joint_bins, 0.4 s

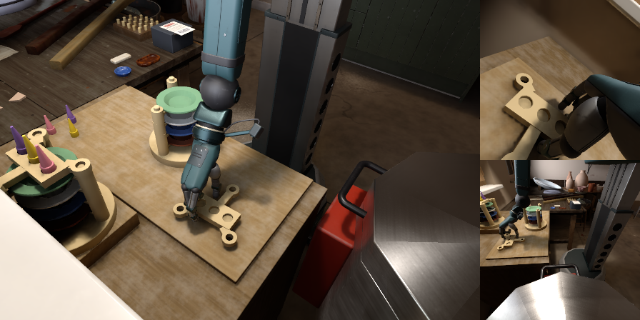R joints -15 86 82 -25 12, 607 166 758, -1 13 -99, 100 8 0, 39, tips 15 10 124, 15 83 125, 6 44 74. Torso joints 832. Camera 912 448 1294, -60 -40 -70, -60 80 5

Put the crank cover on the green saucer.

128 129 127 128 128 85 128 132 128 128 124 128 128 128 128 128
